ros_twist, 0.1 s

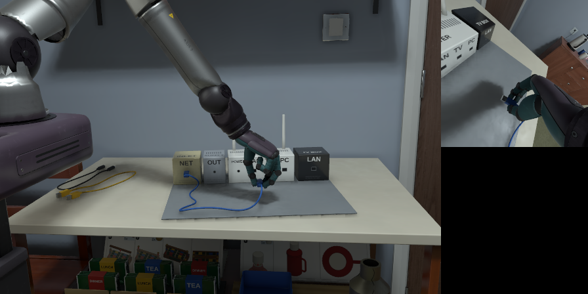R 463 -347 67, 4 7 -100, 22 -97 -6, 9, tips 15 34 125, 24 58 126, 6 59 125, -10 43 56, -22 42 50. Base. Camera -513 -498 386, 94 24 -23, 24 -97 -3

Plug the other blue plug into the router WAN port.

twist: {linear: {x: 0.099, y: 0.030, z: -0.009}, angular: {x: 0.00, y: 0.00, z: 0.00}}
gripper: {position: 0.000}
thumb: {thumb_x: 0.000, thumb_y: 0.000, thumb_z: 0.000}
index: {index_x: 0.000, index_y: 0.000, index_z: 0.000}
middle: {middle_x: 0.000, middle_y: 0.000, middle_z: 0.000}
ring: {ring_x: 0.000, ring_y: 0.000, ring_z: 0.000}
little: {little_x: 0.000, little_y: 0.000, little_z: 0.000}
cmd_vel: {linear: {x: 0.000, y: 0.000}, angular: {z: 0.00}}
